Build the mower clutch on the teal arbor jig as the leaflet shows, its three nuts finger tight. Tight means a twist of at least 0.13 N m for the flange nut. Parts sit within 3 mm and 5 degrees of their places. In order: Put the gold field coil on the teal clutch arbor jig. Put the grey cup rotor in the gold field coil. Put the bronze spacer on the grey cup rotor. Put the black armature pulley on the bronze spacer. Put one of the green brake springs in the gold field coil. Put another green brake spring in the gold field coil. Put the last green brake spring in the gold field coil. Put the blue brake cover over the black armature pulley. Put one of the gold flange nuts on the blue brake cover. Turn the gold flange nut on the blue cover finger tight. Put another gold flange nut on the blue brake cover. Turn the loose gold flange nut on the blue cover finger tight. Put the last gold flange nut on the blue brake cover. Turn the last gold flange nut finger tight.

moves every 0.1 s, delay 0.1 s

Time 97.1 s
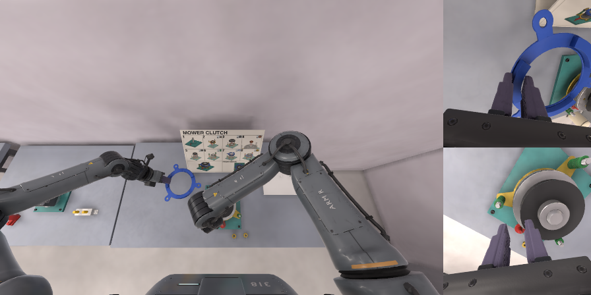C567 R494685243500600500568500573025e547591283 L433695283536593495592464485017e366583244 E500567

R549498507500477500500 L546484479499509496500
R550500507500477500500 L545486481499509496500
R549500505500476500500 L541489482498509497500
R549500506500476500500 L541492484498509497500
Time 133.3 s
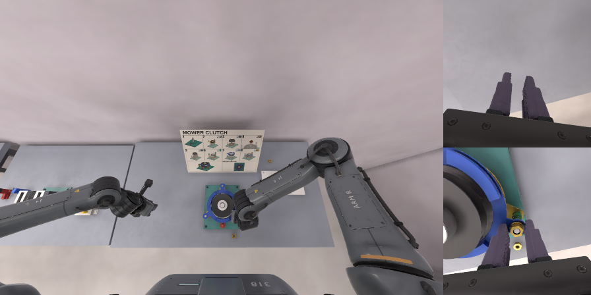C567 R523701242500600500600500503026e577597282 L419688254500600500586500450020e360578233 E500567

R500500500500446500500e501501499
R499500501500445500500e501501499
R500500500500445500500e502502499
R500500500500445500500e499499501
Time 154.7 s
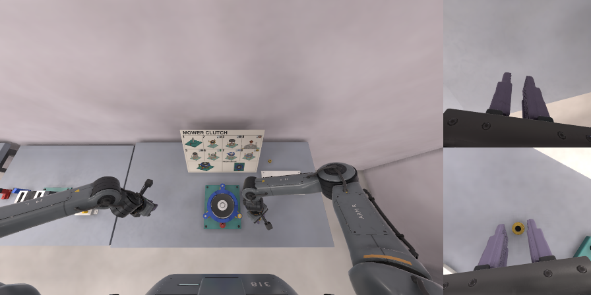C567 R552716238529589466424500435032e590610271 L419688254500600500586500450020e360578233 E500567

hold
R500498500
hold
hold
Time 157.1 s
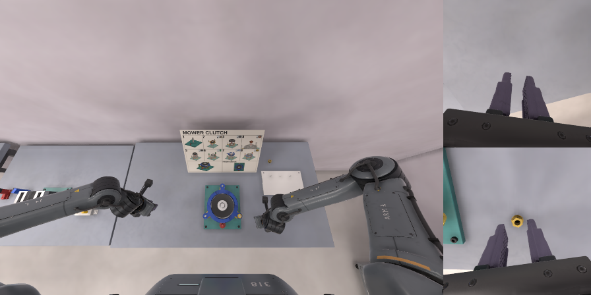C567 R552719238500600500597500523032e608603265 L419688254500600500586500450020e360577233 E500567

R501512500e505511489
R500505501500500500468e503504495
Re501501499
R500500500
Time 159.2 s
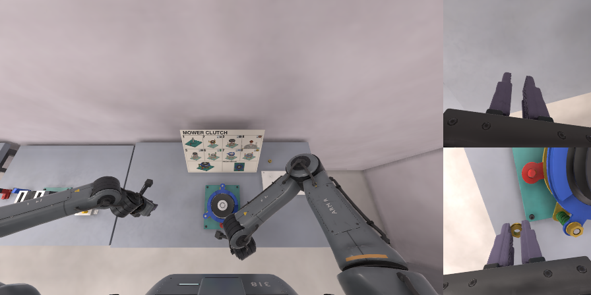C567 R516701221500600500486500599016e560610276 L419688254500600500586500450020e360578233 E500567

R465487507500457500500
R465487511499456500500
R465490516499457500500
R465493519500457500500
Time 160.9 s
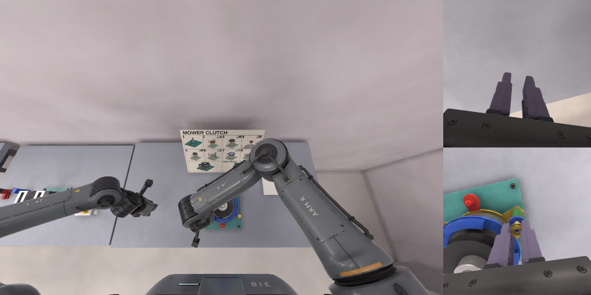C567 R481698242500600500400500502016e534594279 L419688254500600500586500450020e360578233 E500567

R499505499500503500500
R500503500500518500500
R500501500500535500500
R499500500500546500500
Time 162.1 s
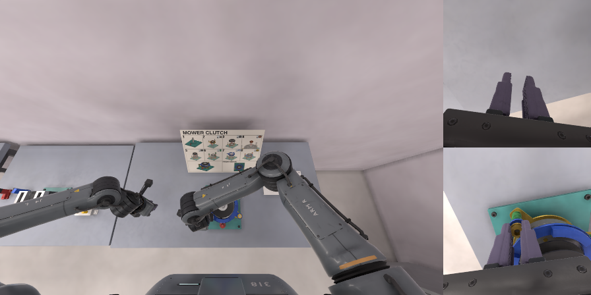C567 R481700242500600500521500598016e541606275 L419688254500600500586500450020e360577233 E500567

R502500502500552500500e502500500
R501500502500552500500e500499501
R501500502500552500500e501501500
R501501501501552499500e500502499
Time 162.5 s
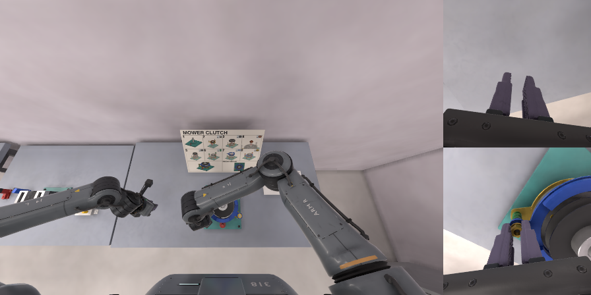C567 R481700242500600499585500553016e541606276 L419688254500600500586500450020e360577233 E500567

R501501501501553499500e498499500
R501501500500553500500e500500500
R501501500500552500500e500500500
R501501500500552499500e500502499
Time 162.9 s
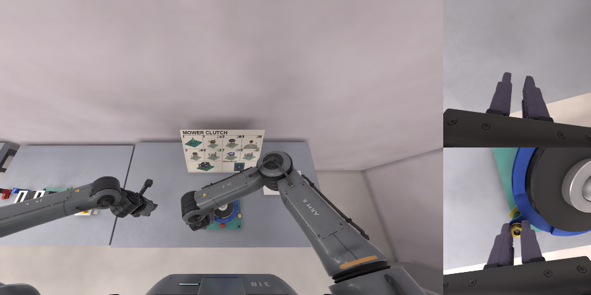C567 R481700242500600500597500476016e541606276 L419688254500600500586500450020e360578233 E500567

R501501500500552499500e499499500
R501501500501553500500e499499500
R501501500501553500500e498499500
R501501500500552499500e500502499
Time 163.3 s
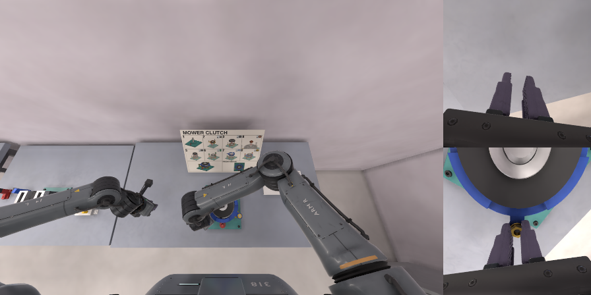C567 R481700242500600500550500414016e541606276 L419688254500600500586500450020e360578233 E500567

R501501499500552500500e500501499
R501501499500552500500e499499500
R501501499500551500500e499500500
R500501499500547500500
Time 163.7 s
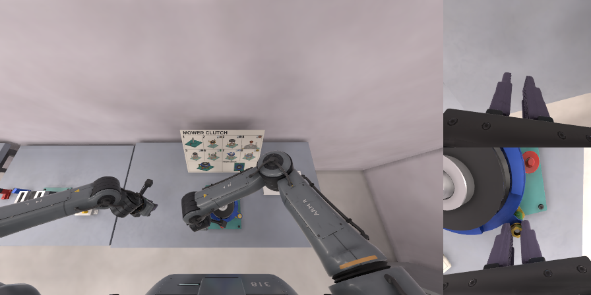C567 R481700242500600500474500404016e541607275 L419688254500600500586500450020e360578233 E500567

R500501499500539500500
R500501499500523500500
hold
hold
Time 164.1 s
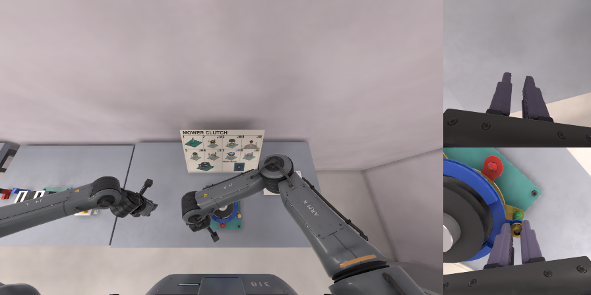C567 R481700242500600500433500426016e543610274 L419688254500600500586500450020e360578233 E500567

R501501500500500500500
hold
R501501500500500499510
hold
hold
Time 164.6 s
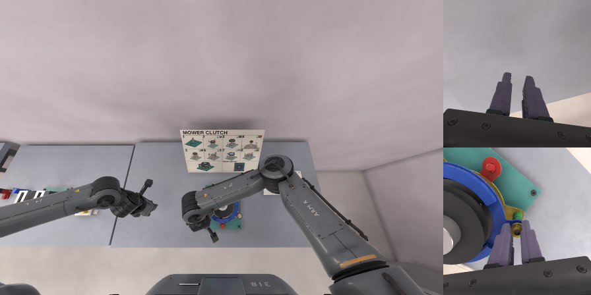C567 R481700242501600500432501427016e543610274 L419688254500600500586500450020e360577233 E500567

R501501500500499500500
hold
hold
R499500500500497500500
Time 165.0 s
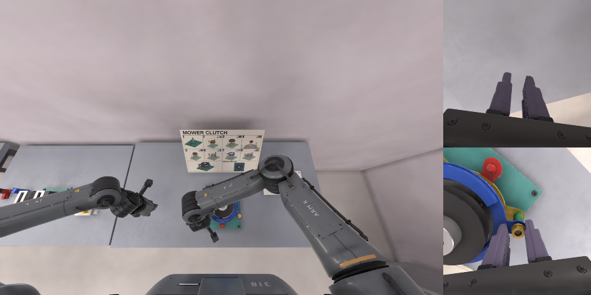C567 R482700242501600500432501426026e543610274 L419688254500600500586500450020e360577233 E500567

R499499500500481500500
R499499501499463500500e492486506
R499499501499453500500
R499499500500448500500
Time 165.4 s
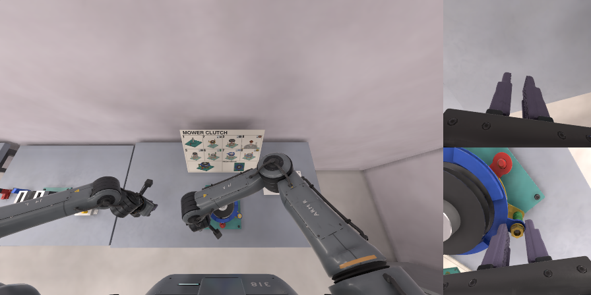C567 R481700242501600500465500406026e540605276 L419688254500600500586500450020e360577233 E500567

R500500499500446500500e489481506
R500500500499445500500
R500500501499445500500e496491503
R500500500500446500500e501501500
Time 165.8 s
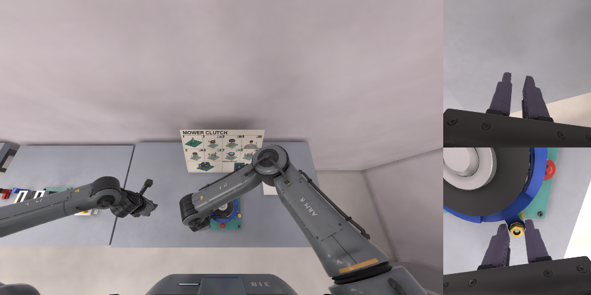C567 R481700242501600500545499411026e536599278 L419688254500600500586500450020e360578233 E500567

R501500499500446500500e502502500
R500500500500445500500e502502500
R500500501500445500500e502502500
R500500500499446500500e500498501
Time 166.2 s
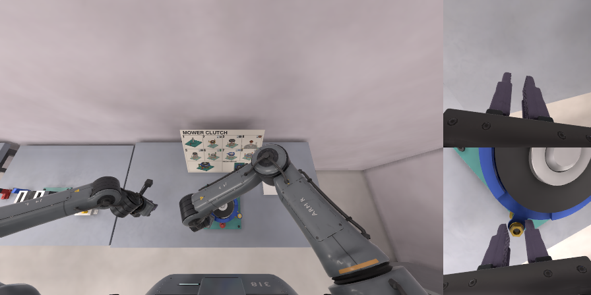C567 R481700242501600500596499473026e537600277 L419688254500600500586500450020e360577233 E500567

R500500500499446500500e501500500
R500500500500445500500e500499500
R500500499500445501500e500499500
R500500500500445501500e501501500
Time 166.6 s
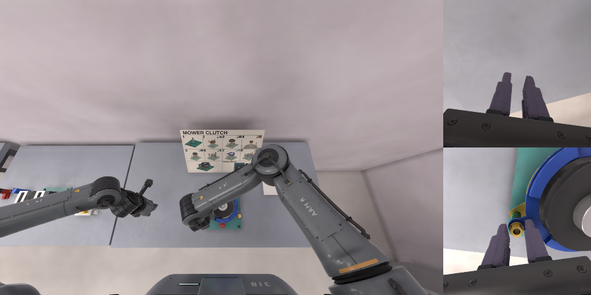C567 R481700242501600500585499553026e536599278 L419688254500600500586500450020e360578233 E500567

R500500501500446500500e500499501
R500500500500446500500e500500500
R500500500500445500500e499499500
R500500500499445500500e500500500
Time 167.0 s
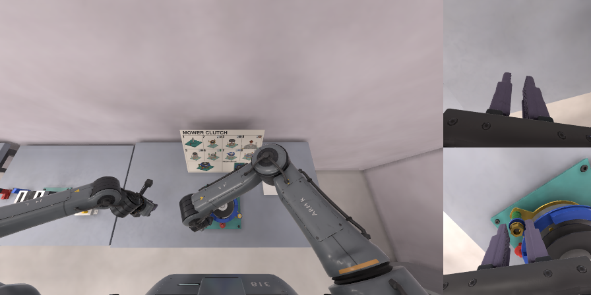C567 R481700242500600500518500598026e536599278 L419688254500600500586500450020e360578233 E500567

R500500500499446500500e500501500
R500500500500446500500e501501500
R500500500500445500500e501502499
R500500500500446500500e501502499
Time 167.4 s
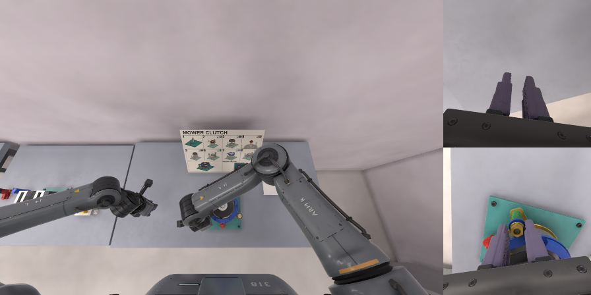C567 R481700242500600500439500579026e537599278 L419688254500600500586500450020e360577233 E500567

R500500500500451500500e500500500
R500500500499460500474
R500500500499477500500
R500500500500493500500
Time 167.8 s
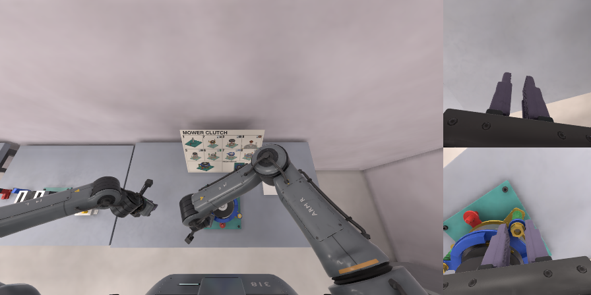C567 R481700242501600500403501525026e536598278 L419688254500600500586500450020e360578233 E500567

hold
R500500500500504500500
R500500500500518500500
R500500500500533500500
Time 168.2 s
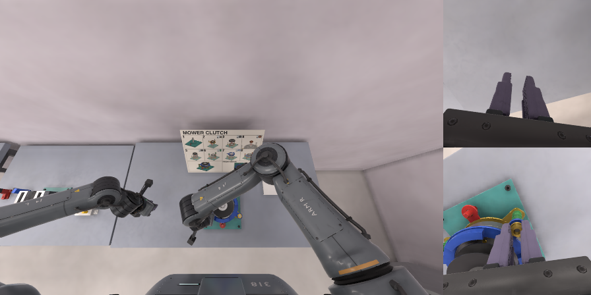C567 R481700242501600500404501528016e536599278 L419688254500600500586500450020e360578233 E500567

R500500500500544500500
R500500500500550500500
R500500500500551500500
R500500500501551500500e504508497
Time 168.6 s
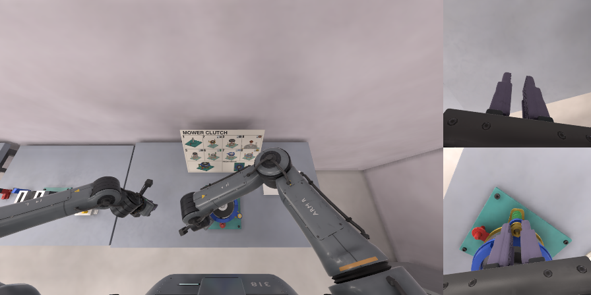C567 R481700242500600499444501583016e541606276 L419688254500600500586500450020e360578233 E500567

R500500500501552500500e500503499
R500500500500552500500e499499500
R500500500500552500500e500501499
R500500500500552499500e499501499
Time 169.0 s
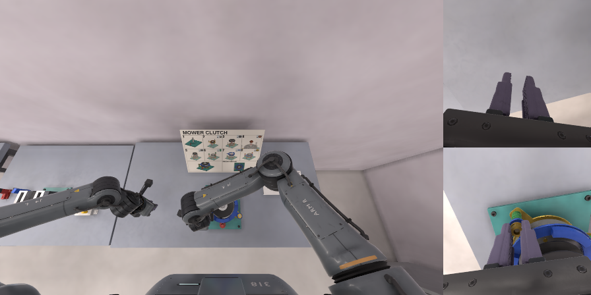C567 R481700242500600500519500598016e541607275 L419688254500600500586500450020e360578233 E500567

R500500500500552500500e498498501
R500500500500552500500e499499500
R500500500500552500500e500501499
R500500500501552500500e500502499
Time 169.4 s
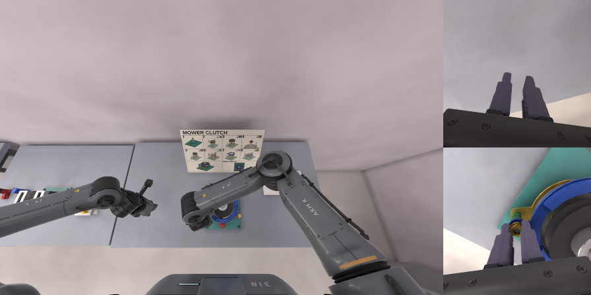C567 R481700242500600500583500555016e541606275 L419688254500600500586500450020e360578233 E500567

R500500500500552499500e498498501
R500500500500552500500e500501499
R500500500500551500500e500500500
R500500500500551500500e501503499
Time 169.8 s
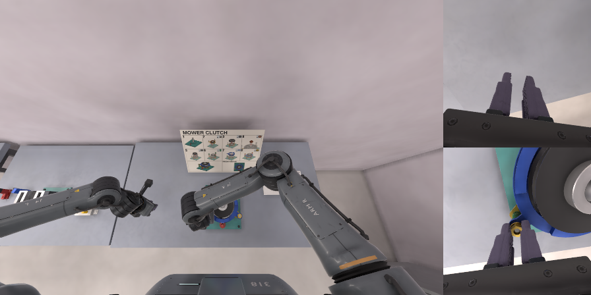C567 R481700242500600500598500480016e541607275 L419688254500600500586500450020e360578233 E500567

R500500500500552499500e499501499
R500500500500552499500e499500499
R500500500500552500500e499499500
R500500500500552500500e500501500
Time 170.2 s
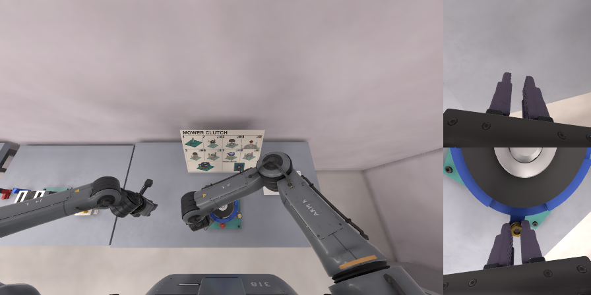C567 R481700242500600500555500416016e541607275 L419688254500600500586500450020e360578233 E500567

R500500500500552500500e499500500
R500500500500552500500e499498501
R500500500500552499500e499500499
R500500500500551499500
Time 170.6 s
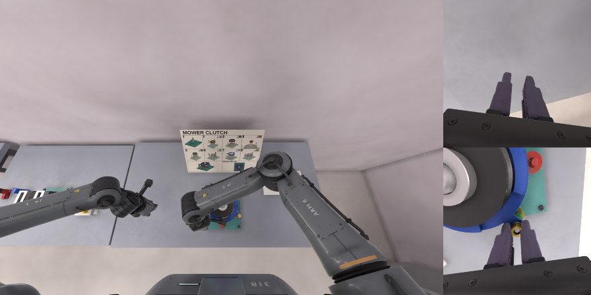C567 R481700242500600500479500402016e541607275 L419688254500600500586500450020e360577233 E500567

R500500500500546500500e502503499
R500500500501537500510e499498501
R500500500501522500500
R500500500500509500500
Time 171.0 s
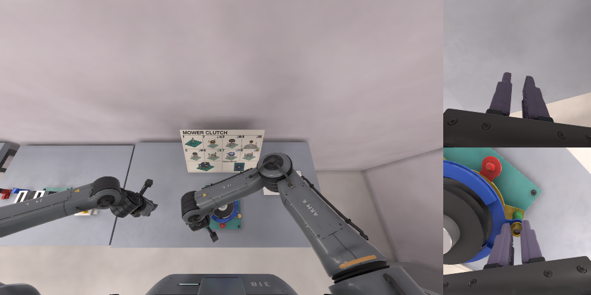C567 R481701242501600500426500433016e542608274 L419688254500600500586500450020e360578233 E500567

hold
hold
hold
hold
R500500500500481500500
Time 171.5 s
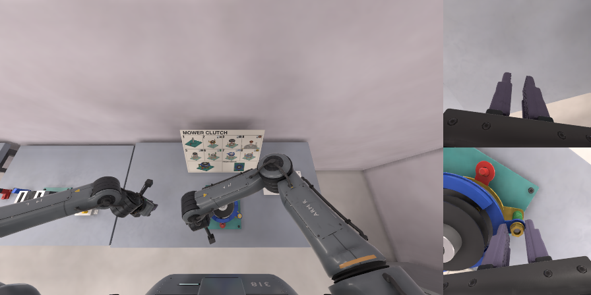C567 R481701242501600500423500436026e542609274 L419688254500600500586500450020e360578233 E500567

R500500500500462500500e492486506
R500500500500452500500
R500500500500448500500
R500500500499446500500
